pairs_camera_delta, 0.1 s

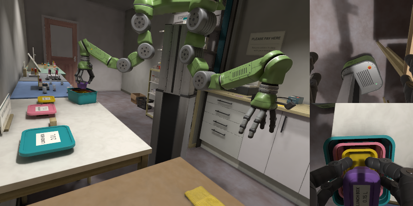R -501 -149 1210, -10 97 24, -65 12 -75, 17, tips 19 -20 143, 18 13 142, -18 37 146, -18 -37 146. L 398 106 655, -10 96 25, -86 4 -51, 126, tips 18 74 147, 18 -74 147, -18 -74 147, -18 74 147. Base. Camera 357, 10 -96 -24

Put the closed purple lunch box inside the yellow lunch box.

R: position x=+1 y=+12 z=+7 rotation rx=-3.3 ry=-1.0 rz=-4.2 grip=+1 thumb thumb_x=+0 thumb_y=+0 thumb_z=+0 index index_x=+0 index_y=+0 index_z=+0 middle middle_x=+0 middle_y=-26 middle_z=-7 ring ring_x=+0 ring_y=+26 ring_z=-7 | L: position x=+0 y=+0 z=+0 | base forward=+0 left=+0 turn_left=+0.0
